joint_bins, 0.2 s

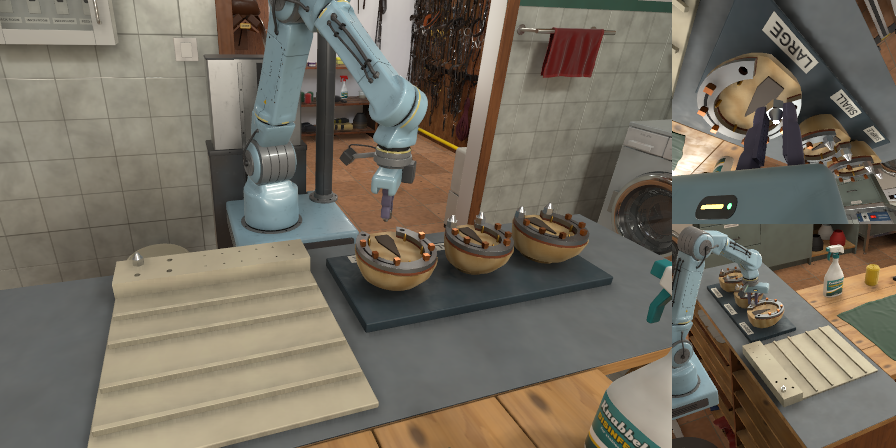R joints -13 16 10 113 -20 61 -46, 453 155 146, 0 0 -100, -82 57 0, 17. Torso joints 437. Base. Camera 1159 -196 486, -85 30 -44, 31 95 3

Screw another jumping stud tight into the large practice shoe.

120 135 132 122 124 128 131 0 128 128 128 128
